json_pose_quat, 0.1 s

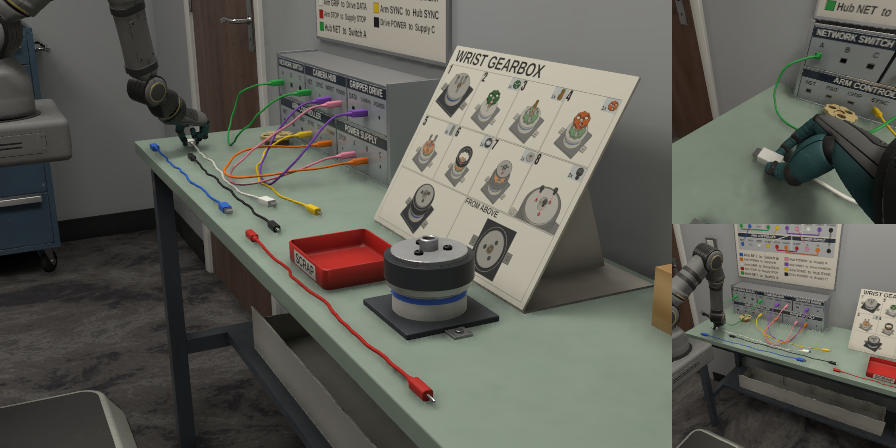R 456 130 813, 2 57 -82, 100 1 4, 5, tips 15 25 104, 13 48 105, 5 37 58. Base. Camera 22 -1840 1224, 35 89 -30, 93 -37 -4
{"arm": {"position": [0.456, 0.130, 0.813], "rotation": [0.201, -0.668, -0.681, -0.223], "gripper": 0.005, "thumb": [0.015, 0.025, 0.104], "index": [0.013, 0.048, 0.105], "middle": [0.005, 0.037, 0.058]}, "base": [0.000, 0.000, 0.000]}

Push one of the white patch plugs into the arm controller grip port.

{"arm": {"position": [0.455, 0.129, 0.833], "rotation": [0.200, -0.668, -0.681, -0.224], "gripper": 0.000, "thumb": [0.015, 0.045, 0.097], "index": [0.016, 0.030, 0.097], "middle": [0.005, 0.037, 0.056]}}
